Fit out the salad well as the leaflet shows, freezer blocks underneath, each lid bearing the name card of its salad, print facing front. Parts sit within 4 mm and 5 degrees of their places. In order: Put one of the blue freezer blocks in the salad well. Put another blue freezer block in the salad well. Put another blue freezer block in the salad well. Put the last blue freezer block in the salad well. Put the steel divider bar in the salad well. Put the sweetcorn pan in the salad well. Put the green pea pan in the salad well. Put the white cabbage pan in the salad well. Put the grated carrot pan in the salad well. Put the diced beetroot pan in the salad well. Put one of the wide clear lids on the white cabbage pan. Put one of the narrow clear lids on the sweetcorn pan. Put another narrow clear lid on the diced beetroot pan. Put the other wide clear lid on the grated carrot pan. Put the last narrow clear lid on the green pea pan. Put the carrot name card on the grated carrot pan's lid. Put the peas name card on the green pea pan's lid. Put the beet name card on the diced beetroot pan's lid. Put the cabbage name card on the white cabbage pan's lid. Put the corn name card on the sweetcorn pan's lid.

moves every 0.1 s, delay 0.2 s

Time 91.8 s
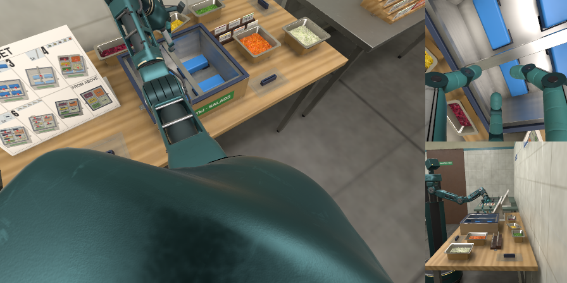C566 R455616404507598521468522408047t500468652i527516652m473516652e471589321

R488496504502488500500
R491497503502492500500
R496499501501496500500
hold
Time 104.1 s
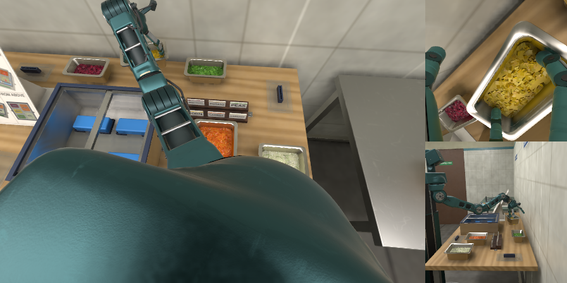C566 R432620406493595531521532408136t500416653i561535656m437537656e470595317

R462477467500505500500
R461483464499505500500
R462487462499505499500
R464490460500505499500
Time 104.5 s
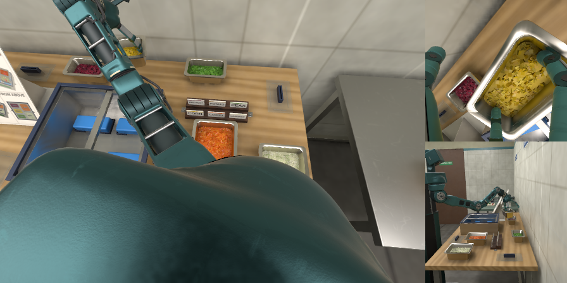C566 R417608395494595531515532406136t500416653i563536656m438536656e460590314

R466493457500506500500
R467495455499506500500
R470496453499505500500
R472495452499505500500
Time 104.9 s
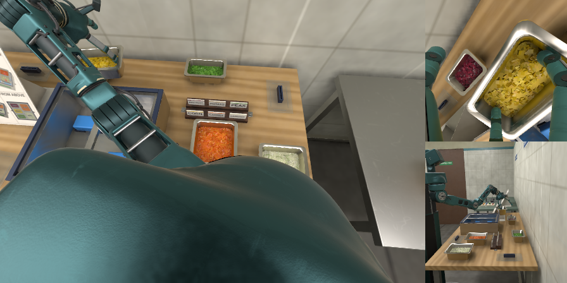C566 R402605378497595532508532405136t500416653i563536656m438536656e449588305

R474496451499505500500
R476495450500505499500
R479496449500505499500
R481498449499505500500
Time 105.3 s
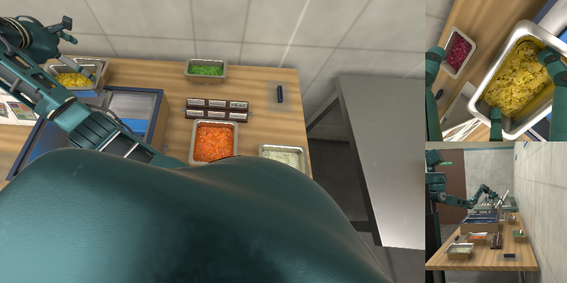C566 R391604359499595531501531405136t500416653i563536656m438536656e440589294

R485501453499505500500
R489505459499504500500
R493511469499503500500
R495515478
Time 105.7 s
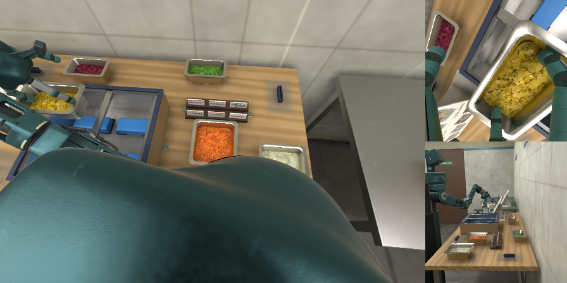C566 R384604339502595532494532405136t500416653i563536656m438536656e433590282

R498515488499501499500
R500511495m455526469
R500507498
hold
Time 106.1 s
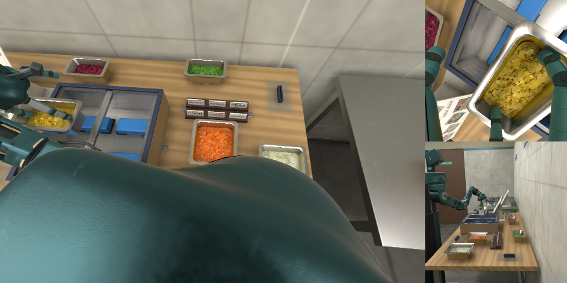C566 R382610331503595531492531405136t500416653i563536656m438536656e432593276

hold
hold
R501506500
R501514500
R502523500499500501500
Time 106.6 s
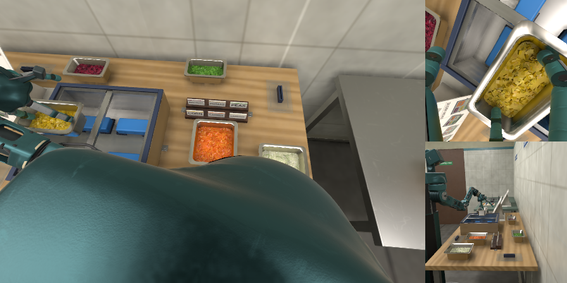C566 R382612331503595531492531405136t500416653i563536657m438536656e433594276

R501526499
R501523499
R500516499
R500507499
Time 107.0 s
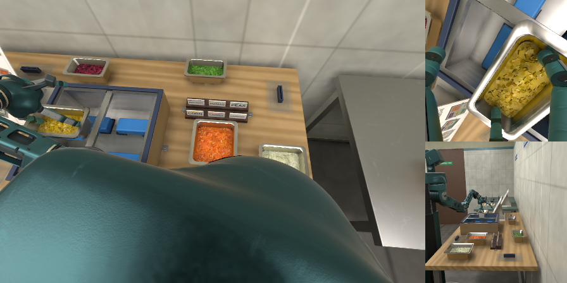C566 R382620331502595530492530405136t500416653i563537657m438536656e435599275

hold
hold
R501498500i543525469
R501499500
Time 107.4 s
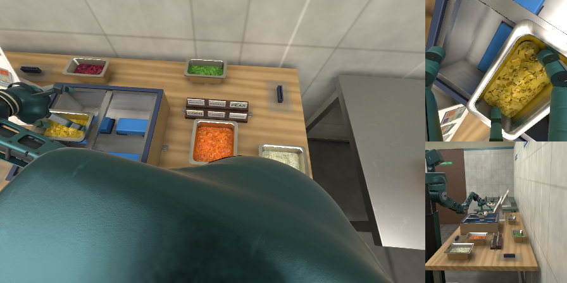C566 R382625331502595530492530405136t500416653i563537657m439535656e436601275

R500502500499499499500
R500505500
R500507500499499499500
R500507500
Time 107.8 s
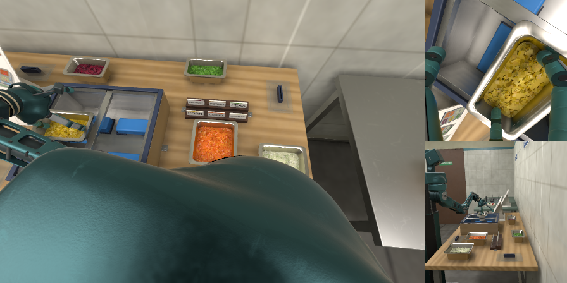C566 R382626331503595530493530405136t500416653i562536657m438536656e436601275

R500506500
R500504500
R500503499
hold
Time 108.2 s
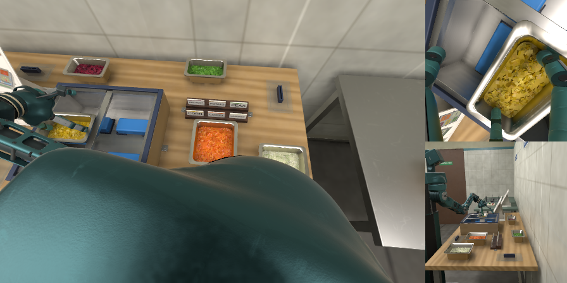C566 R382629331503595530494530405136t500416653i562536657m438536656e436602275

R500501499500500500500
R500502500
R501503500
hold
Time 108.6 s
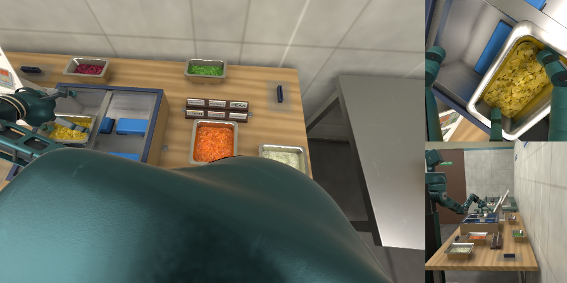C566 R381630331503595530494530405136t500416653i562536657m438536656e437602275

R501500499
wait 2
Rt500507500i516509491m487507493
Rt500513500i503502495m500500497
Rt500514499i500500496m504498497
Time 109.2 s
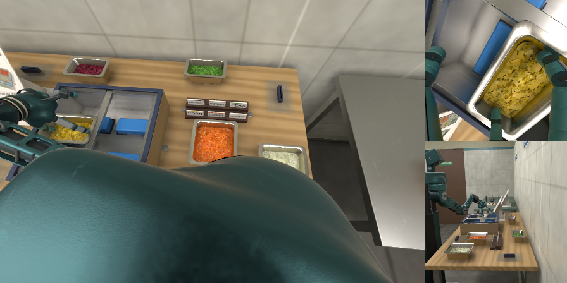C566 R381631331503595530493530405136t500416653i562536657m438536655e437603275

R501499500t500512499i495497498m505497499
Rt500508500i497498500m503498500
Rt500501500i496498500m503498500
Rt500499500i497498500
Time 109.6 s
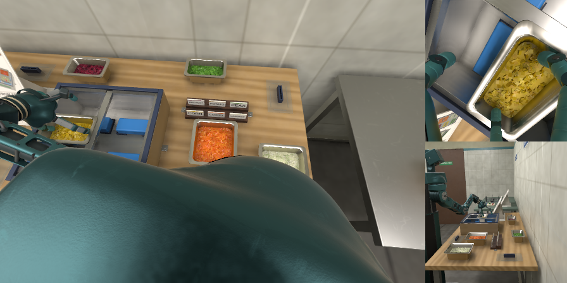C566 R381631331503595530494530405122t500431652i562536653m441534652e437603275

Rt500501500i497498500
Rt500499500i499499500m502499500
Rt500506501i492495501m509495501
R500494500t500501500i499500500m500500501
R500485500t500501500m498501500
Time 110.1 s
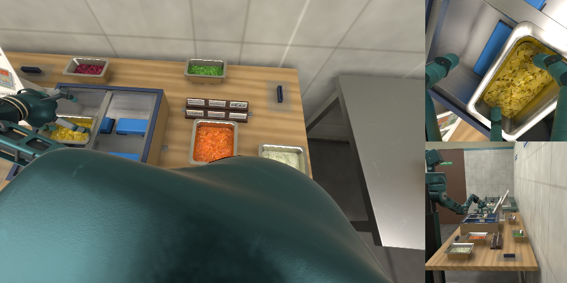C566 R382631331503596529494530405114t500433652i557533653m444532652e437603275

R504474503
R511467509
R522469518
R534482526
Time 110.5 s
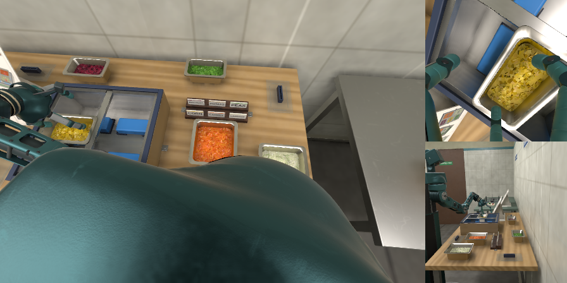C566 R383624332503595530494530405112t500435653i556532653m444532653e436601275

R543495531
R546501531
R548503528
R549504525
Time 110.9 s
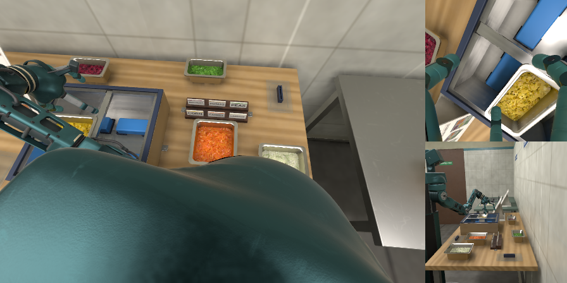C566 R397617342503596529494530405113t500435653i556532653m444532653e440604282

R550504523
R552504521501501500500
R553505518
R554505515
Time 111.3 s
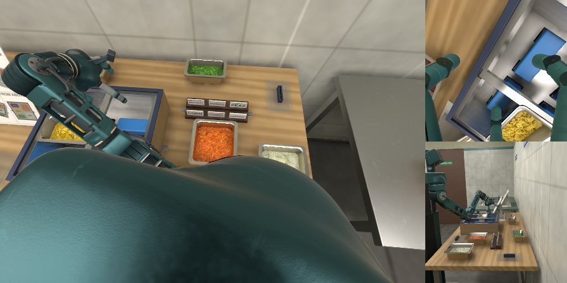C566 R417619352503595530494530405113t500435653i556532653m444532653e451612288

R551504511
R547504508
R539503505
R528502503
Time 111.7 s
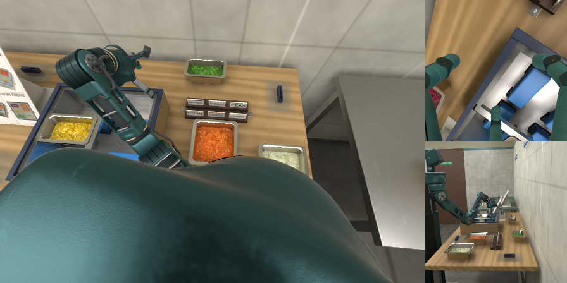C566 R438621358503595530493530405113t500435653i556532653m444532653e463620292

R516501501
R506501500
hold
R500500500
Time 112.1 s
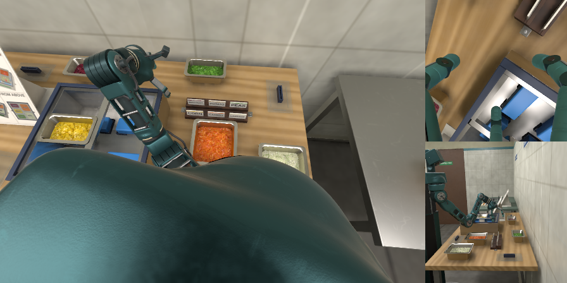C566 R448621359503595530493530405113t500435653i556532653m444532653e470624293

hold
R500498500
R500494500e500494500
R500487500e500486500
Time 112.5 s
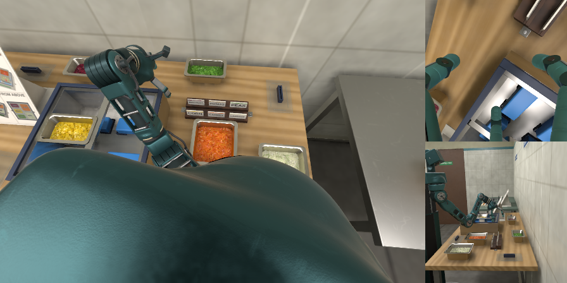C566 R448621359503595530493530405113t500435653i556532653m444532653e471624293

R500479500e500479500
R500474500e499476502
R500472500e498475503
R500475500e499477502
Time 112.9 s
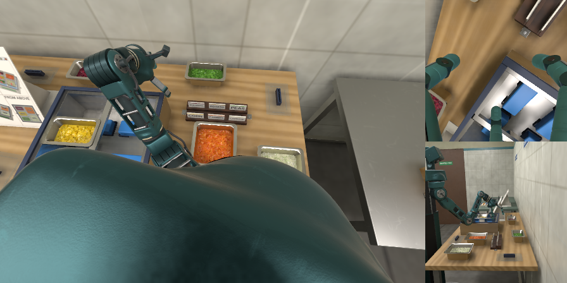C566 R448621359503595530493530405113t500435653i556532653m444532653e470625293

R500478500e500478500
R500479500e501478499
R500477500e500477500
R500478500e500478500
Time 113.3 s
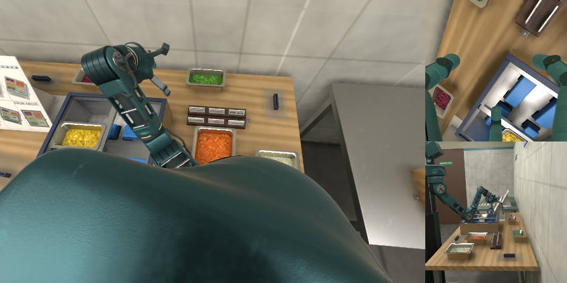C566 R448620359503595530493530405113t500435653i556532653m444532653e470624294

R500479500e500479500
R500480500e501479500
R500479500e501479500
R500479500e500479500
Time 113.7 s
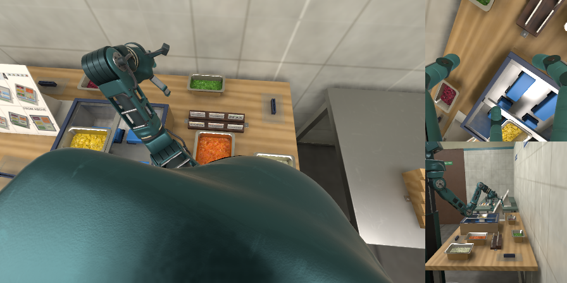C566 R448620359503595530493530405113t500435653i556532653m444532653e470624294

R500481500e501481499
R500487500e503484497
hold
hold
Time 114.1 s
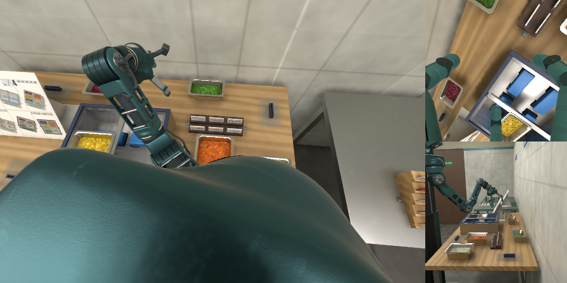C566 R448620359503595530493530405113t500435653i556532653m444532653e470624294

hold
hold
hold
R504505507
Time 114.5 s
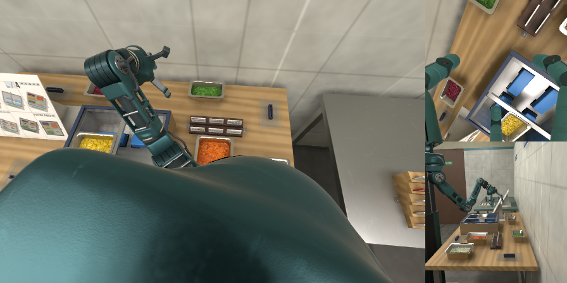C566 R448622359503595530493530405113t500435653i556532653m444532653e471624293

R509512516
R516521527
R520526534
R525530538
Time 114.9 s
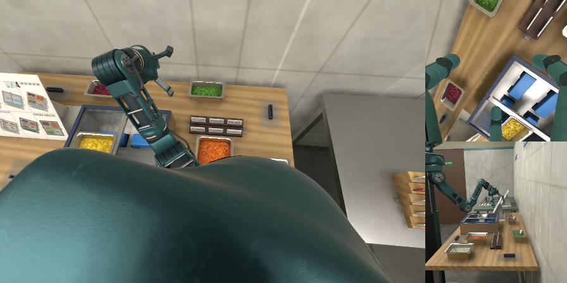C566 R450625364503595530493530405113t500435653i556532653m444532653e473624294

R528531539
R531531538
R532531538501500501500
R534530536
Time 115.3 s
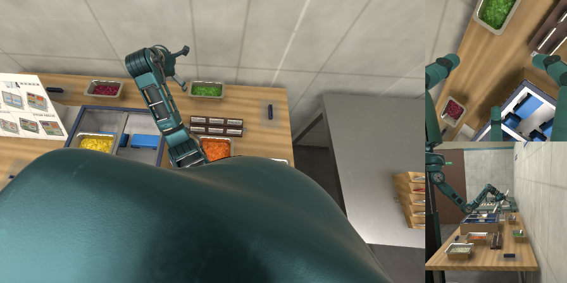C566 R461637379503595530493530405113t500435653i556532653m444532653e480626296

R536529535
R539529533
R539529531
R538527527
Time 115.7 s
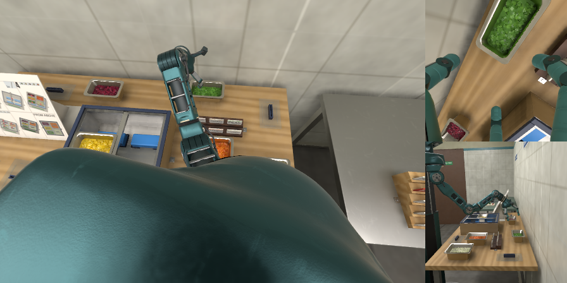C566 R475649393503595530493530405113t500435653i556532653m444532653e489625300

R535524523
R527518517
R518511511
R509505506
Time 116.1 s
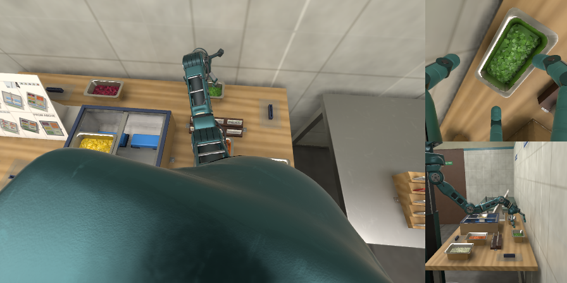C566 R489660404502595530493530405113t500435653i556532653m444532653e496623305

hold
hold
hold
R500510499501501500500
R500522498
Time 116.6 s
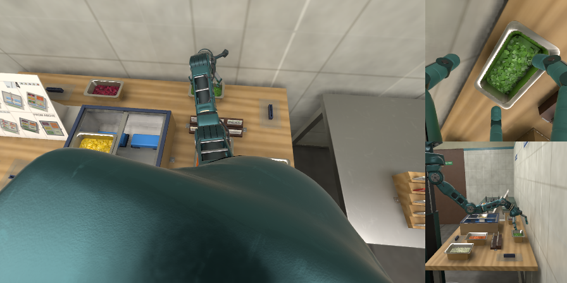C566 R493662406502595530493530405113t500435653i556532653m444532653e498622307

R500533498
R500534499
R500529500
R500520500
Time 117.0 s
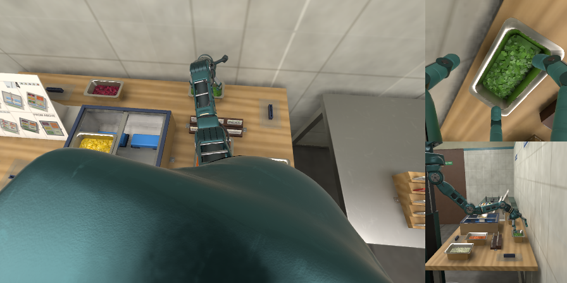C566 R493670405503595531492531405113t500435653i556532653m444532653e498623305

R500509500
hold
hold
hold
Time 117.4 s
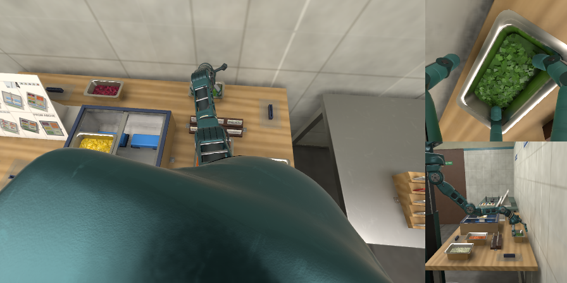C566 R493679405503595531492531405113t500435653i556532653m444532653e498623305

R499500496
R499500491
R499500487
R499501485
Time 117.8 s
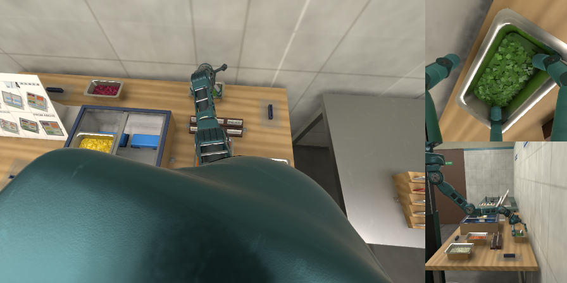C566 R492679404503595531492531405113t500435653i556532653m444532653e498623305

R499501487
R499501491
R499501495
R500501500
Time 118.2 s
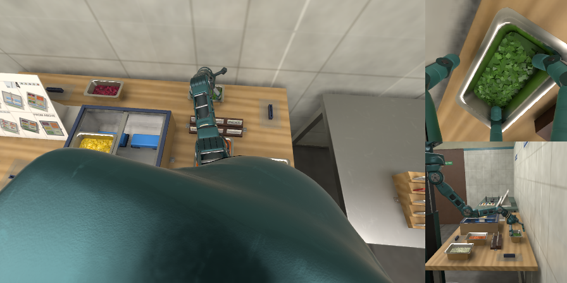C566 R492679399503595531492531405113t500435653i556532653m444532653e498628300

R500501507
R501501514
R501499518
R502499515
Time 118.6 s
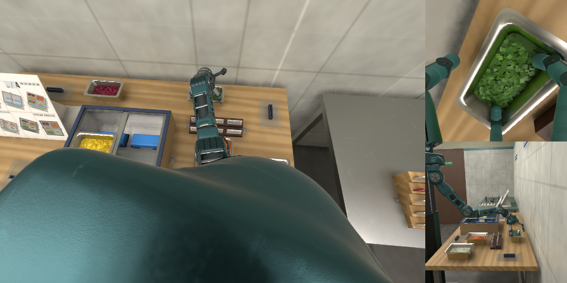C566 R492679400503595531492531405113t500435653i556532653m444532653e498628300

R501499509
hold
hold
hold
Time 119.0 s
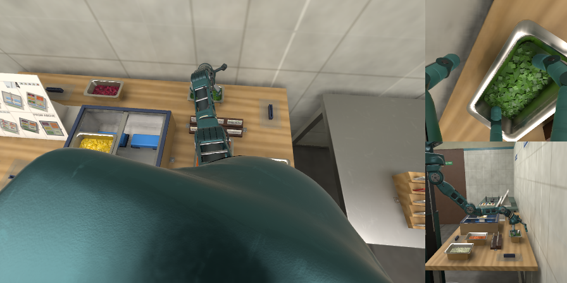C566 R492679405503595531492531405113t500435653i556532653m444532653e498623305

hold
Rt500497500i503502500m497502500
Rt500492500i508504500m492504500
Rt500487500i512507500m488507500
Rt500484500i514508500m485508500
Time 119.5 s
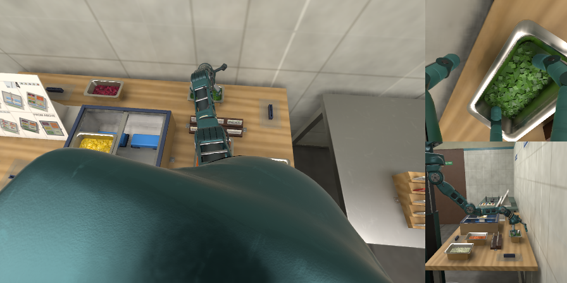C566 R492679405503595531492531405114t500434653i556533653m444533653e498623306

Ri511506500m486508499
Rt500494500i513508498m484509497
Rt500497499i515509495m482511493
Rt500500499i517510493m480512491
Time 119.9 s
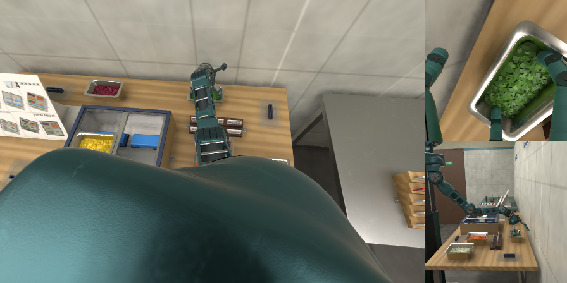C566 R492678406503595531492531405134t500417653i563536656m438536656e498623306

Ri519511492m478513490
Rt500501500i521512490m476514488
Ri523513489m474515487
Ri525515487m472516485
Ri527516486m470517484
Ri529517485m468518483
Ri531518483m467519481
Ri533519482m465520479
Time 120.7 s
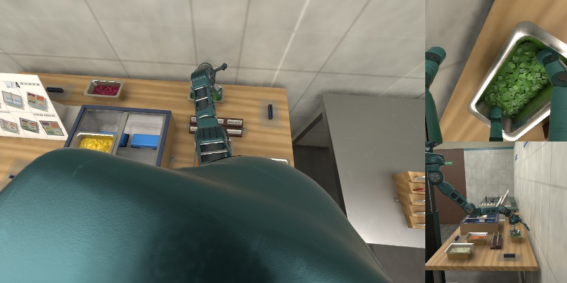C566 R493678406503595531492531405135t500416652i562536657m438536657e498623306

Ri535520480m463521477
Ri536521478m462522475
Ri538522476m460523474
Ri539523474m458524472
Ri541524473m457525471
Ri543525471m456526470
Ri544526470
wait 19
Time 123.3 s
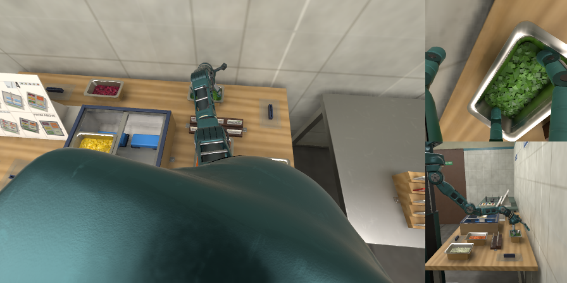C566 R492678406503595531492531405135t500416652i563536656m438536656e498623306

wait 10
R500494500
R500485500
R498472501501500500500
R495464500
